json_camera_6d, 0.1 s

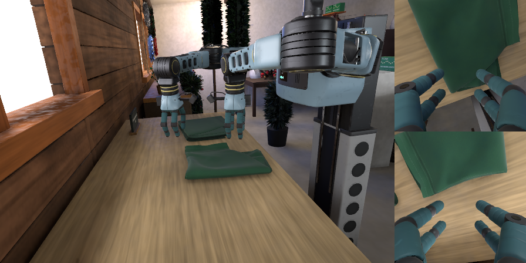R -79 -8 893, 9 91 41, -25 42 -87, 47, tips 19 -32 131, 19 31 131, -19 32 131, -19 -32 131. L 130 -3 832, 9 91 40, 25 -41 87, 48, tips 18 32 131, 19 -32 131, -19 -32 131, -19 31 131. Base. Camera 412, -6 -95 -31
{"right": {"position": [-0.079, -0.008, 0.893], "rotation": [0.963, 0.022, -0.268, -0.253, 0.417, -0.873], "gripper": 0.047, "thumb": [0.019, -0.032, 0.131], "index": [0.019, 0.031, 0.131], "middle": [-0.019, 0.032, 0.131], "ring": [-0.019, -0.032, 0.131]}, "left": {"position": [0.130, -0.003, 0.832], "rotation": [-0.963, -0.028, 0.267, 0.255, -0.412, 0.875], "gripper": 0.048, "thumb": [0.018, 0.032, 0.131], "index": [0.019, -0.032, 0.131], "middle": [-0.019, -0.032, 0.131], "ring": [-0.019, 0.031, 0.131]}, "base": [0.000, 0.000, 0.000]}

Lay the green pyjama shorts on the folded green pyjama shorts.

{"right": {"position": [-0.079, -0.008, 0.893], "rotation": [0.963, 0.023, -0.268, -0.253, 0.417, -0.873], "gripper": 0.048, "thumb": [0.019, -0.032, 0.131], "index": [0.019, 0.032, 0.131], "middle": [-0.019, 0.032, 0.130], "ring": [-0.019, -0.032, 0.131]}, "left": {"position": [0.130, -0.003, 0.832], "rotation": [-0.963, -0.028, 0.267, 0.255, -0.412, 0.875], "gripper": 0.048, "thumb": [0.018, 0.032, 0.131], "index": [0.019, -0.032, 0.131], "middle": [-0.019, -0.032, 0.131], "ring": [-0.019, 0.032, 0.132]}, "base": [-0.010, -0.018, 0.115]}
